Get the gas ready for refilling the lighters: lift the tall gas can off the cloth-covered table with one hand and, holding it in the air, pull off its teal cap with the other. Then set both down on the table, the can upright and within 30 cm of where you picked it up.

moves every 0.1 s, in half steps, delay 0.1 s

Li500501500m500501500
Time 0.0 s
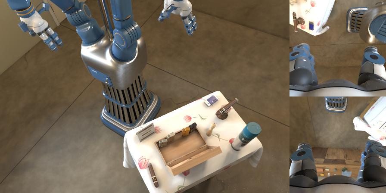C559 R389637406500600500584500445115t500428616i515570617m485570617e374612476 L522642420500600500416500555115t500572616i515429617m485429617e464604468

L507504493496498500500t500495500i500506500m500506500
L519510484490496503500t500488500i500512500m500512500
L532518471484494505500t500492502i500502501m500502501
L543524460480492506500t500490503i500507502m500507502
L552530452475490508500t500499499i500502499m500502499
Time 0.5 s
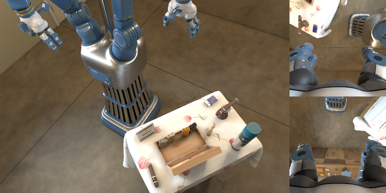C559 R389637406500600500584500445115t500428616i515570617m485570617e374612476 L527645416498600491414502552105t500563617i515436618m485436618e467604467

L560536443469488509500t500499498i500502499m500502499
L563538439467486509500i500501498m500501498
L565538439467486509500t500500499i500499499m500499499
L567538438467486509500t500491502i500508501m500508501
L565538439467486509500t500499500i500502500m500502500
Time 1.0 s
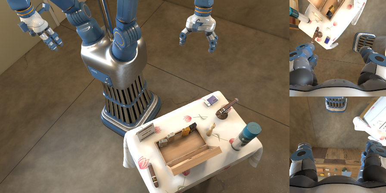C559 R389637406500600500584500445115t500428616i515570617m485570617e374612476 L542654402492594466409507541099t500561616i515440618m485440618e479605459

L565540439464486507500t500494501i500505501m500505501
L565540439464486507500t500503499i500498499m500498499
L565538439467486509500
L565538439467486509500i500498499m500498499
L565542439465486509500
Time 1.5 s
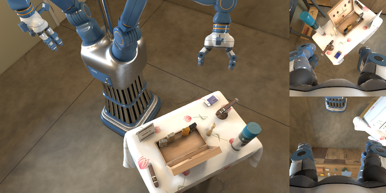C559 R389637406500600500584500445115t500428616i515570617m485570617e374612476 L559664385491578438404510526093t500558617i515443618m485443618e493611445

L565542439465486509500
L561546439465486509500
L557550439465486509500e555552459
L553554439467486509500
L551560442467484509500
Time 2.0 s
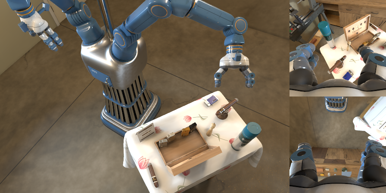C559 R389637406500600500584500445115t500428616i515570617m485570617e374612476 L578678366495552415401506510096t500560616i515442617m485442617e508623430

L542564444467486509500
L530566449468486507500
L519560460474490506500
L508552473484494503500
L503534486492496501500
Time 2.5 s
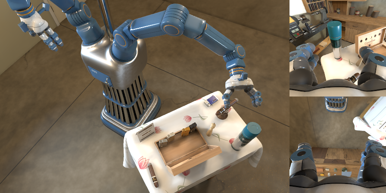C559 R389637406500600500584500445115t500428616i515570617m485570617e374612476 L587695353502528404400500498096t500560616i515442617m485442617e520640422

L500516494
hold
hold
L500500498i500501500m500501500
L503512484t500496500i500506500m500506500
L503528468
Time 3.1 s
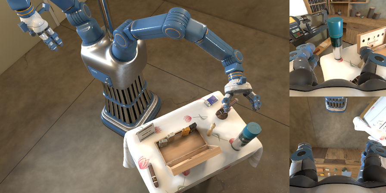C559 R389637406500600500584500445115t500428616i515570617m485570617e374612476 L587699352503526403400500497096t500560616i515442617m485442617e522643420

L506540455t500496500i500506500m500506500
L508546447t500496500i500506500m500506500
L507544437t500496500i500506500m500506500
L507540433t500496500i500506500m500506500
L505530439t500496500i500505500m500505500
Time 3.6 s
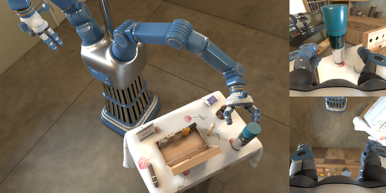C559 R389637406500600500584500445115t500428616i515570617m485570617e374612476 L588708341503526404400500497084t500555616i515449617m485449617e525655415

L502518450t500496500i500505500m500505500
L501508464t500496500i500505500m500505500
L500504478t500496500i500505500m500505500
L499500488t500496500i500505500m500505500
Lt500495500i500505500m500505500
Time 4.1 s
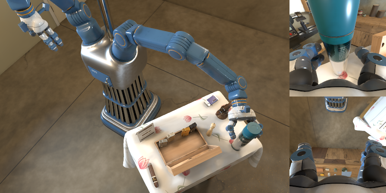C559 R389637406500600500584500445115t500428616i515570617m485570617e374612476 L589714327503526404400500497071t500549616i515456617m485456617e526665410

Lt500495500i500505500m500505500
Lt500495500i500505500m500505500
Lt500495500i500505500m500505500
Lt500495500i500505500m500505500
Lt500495500i500505500m500505500
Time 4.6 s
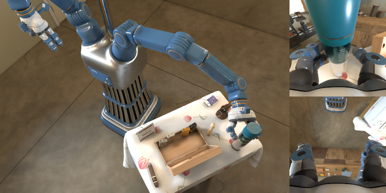C559 R389637406500600500584500445115t500428616i515570617m485570617e374612476 L589714326503526403400500497058t500543616i515463617m485463617e526665410

Lt500495500i500505500m500505500
Lt500495500i500505500m500505500
Lt500497500i500505500m500499500
Lt500492498i500505499m500505499
Lt500485495i500511496m500512496
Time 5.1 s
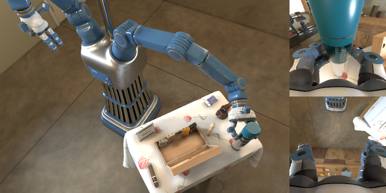C559 R389637406500600500584500445115t500428616i515570617m485570617e374612476 L589714326503526403400500497049t500538616i515468618m485467618e526665410

Lt500479491i500516493m500518493
hold
Lt500480492i500517493m500518493
hold
hold
hold
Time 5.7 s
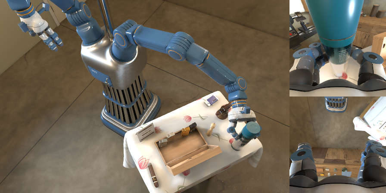C559 R389637406500600500584500445115t500428616i515570617m485570617e374612476 L589714326503526403400500497045t500536615i515468617m485468617e526665410

hold
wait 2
R512500497502504498500t500502500i500497500m500497500 L502486502
R525502492502510494500t500509500i500491500m500491500 L502468502
R539506487501516490500t500512500i500488500m500488500 L500446500
R547508486503520488500t500511499i500489499m500489499 L498428500
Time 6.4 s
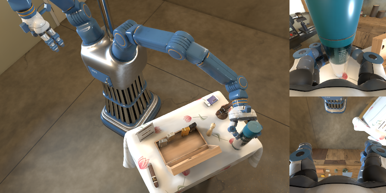C559 R392637405502600501582499442113t500431616i515567618m485567618e375613474 L590711326503526404400500497045t500536615i515468617m485468617e526663410

R557508483505522486500t500510499i500490499m500490499 L496408506500504500500
R564508479505526486500t500501500i500499500m500499500 L493398515500508500500
R570510476505526484500t500510501i500493501m500493501 L483404536500518500500
R570510478505526484500t500504500i500496500m500496500 L468422557500530500500
R568510478505528484500t500508500i500494500m500494500 L458450576500534500500
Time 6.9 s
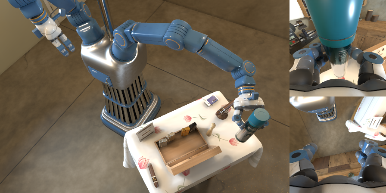C559 R408640400515599503566492425090t500443616i515556618m485556618e380616467 L587688330496526404400500504045t500536615i515468617m484468617e523651415

R568510478505528484500t500499499i500500499m500500499 L449474586500536502500
R568510476505526482500t500504500i500497500m500497500 L437490585500536502500
R568510478505526482500t500498500i500501500m500501500 L428498578500536500500
R566510479505528484500t500499500 L417502567498538500500
R566508479505528484500i500501500m500501500 L408506558498538500500
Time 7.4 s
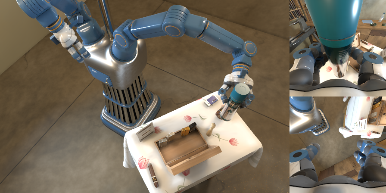C559 R425642394530595502546488412080t500449616i515551617m485551617e386619461 L574681349469526409405500532045t500536615i515468617m484468617e521640423

R568510476505528484500 L401510544500538500500
R568510476505526484500 L396510533500538500500
R568510476505526482500 L394510527500536502500
R568508476505528482500 L394512525500536502500
R568510478505528484500 L394512525500538500500
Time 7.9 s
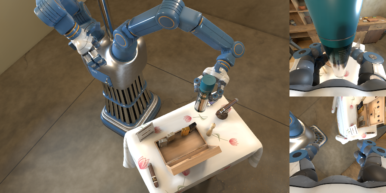C559 R446645387545589497517488402082t500447616i515551618m485551618e393622456 L546683362439526425423500564045t500536615i515468617m484468617e515632425

R568510478505528484500 L395512523500538500500
R568510478505526484500 L393512521500538500500
R568508476505526484500 L393510521500536500500
R568510476505528484500 L393510523500536500500
R566510479505528484500 L395512523500536500500
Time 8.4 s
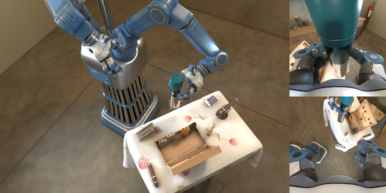C559 R465648381556582488489493401082t500447616i515551618m485551618e400625453 L518686368418526450448500585045t500536615i515468617m484468617e508626425

R559508483503524486500 L409510519500532500500
R547506486501518488500 L425508516500526500500
R535504489501514490500 L445506513500520500500
R523502492502510494500 L462504507500514500500
R512500497 L482500503
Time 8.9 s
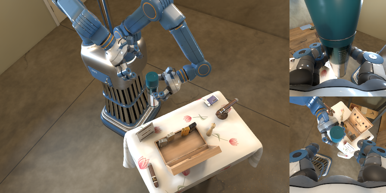C559 R479650376562575479470499405082t500447616i515551618m485551618e407628452 L496688372408526471470500595045t500536615i515468617m484468617e503622425

hold
hold
hold
L500500500
R504508500t500504500i500495500m500495500
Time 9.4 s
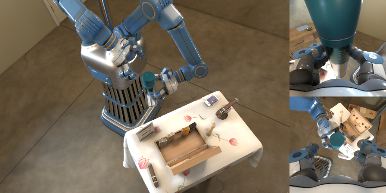C559 R481651376563574478467500406082t500447616i515551618m485551618e408628452 L493689373407526475474500597045t500536615i515468617m484468617e502622425

R512524497
R522540494t500504500
R530552494t500504500i500495500m500495500
R530554494t500505500i500495500m500495500
R524548494i500495500m500495500
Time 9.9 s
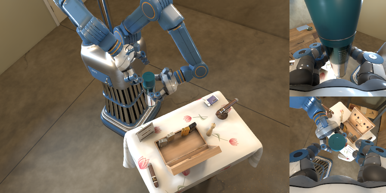C559 R485659375563574478467500406073t500451616i515547618m485547618e409630451 L493689373407526475474500597045t500536615i515468617m484468617e502622425

R516532495t500505500i500495500m500495500
R512522497t500505500i500495500m500495500
R508512499t500505500i500495500m500495500
Rt500505500i500495500m500495500
Rt500505500i500495500m500495500 Lt500481493i501518493m501518493
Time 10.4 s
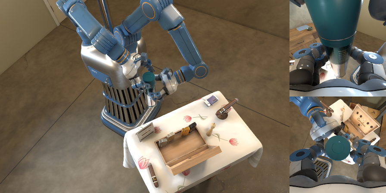C559 R489667373563574478467500406060t500458616i515540618m485540618e412633449 L493689373407526475474500597045t500536615i515468617m484468617e502622425

Rt500505500i500495500m500495500
Rt500506500i500495500m500495500
Rt500506500i500494500m500494500
Rt500501500i500494500m500494500
Rt500502499i500499499m500499499
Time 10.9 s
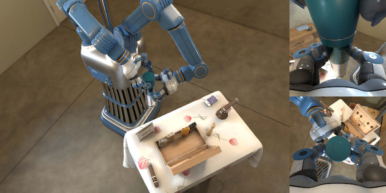C559 R490667373563574478467500406048t500464616i515534618m485534618e412633449 L493689373407526475474500597045t500536615i515468617m485468617e502622425

Rt500510497i500493498m500494498
Rt500518493i500488495m500488495
Rt500522491i500483494m500483494
hold
Rt500520491i500483494
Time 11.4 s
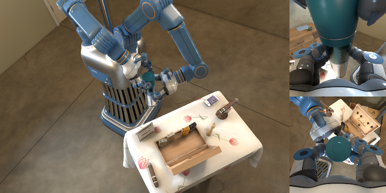C559 R489668373563574478467500406044t500466615i515533617m484532617e412633449 L493689373407526475474500597045t500536615i515468617m485468617e502622425

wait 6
R498496502 L500500502
R498494502 L500502502
R500490500 L500506502
R500486500 L500512500
R500486502 L500514500
R500482502 L500516500
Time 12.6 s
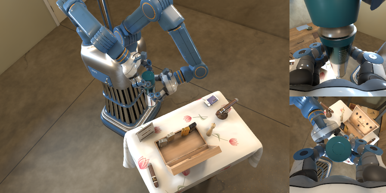C559 R489666373563574478467500406044t500467615i516533617m485532617e412633449 L493690373407526475474500597045t500536615i515468617m485468617e503623425

R500478502 L500520502
R500478502 L500520502
R500482500 L500516500
R500488500 L500510500
L500504500
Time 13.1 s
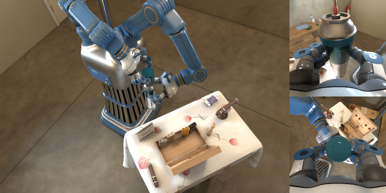C559 R489660373563574478467500406044t500467615i516533617m485532617e413633449 L493696373407526475474500597045t500536615i515468617m485468617e504625422

hold
hold
R500500500 L518496499500494500500
R502504500500502500500i499482494m501483494 L538492493500488500500
R506510498 L559486489500480500500
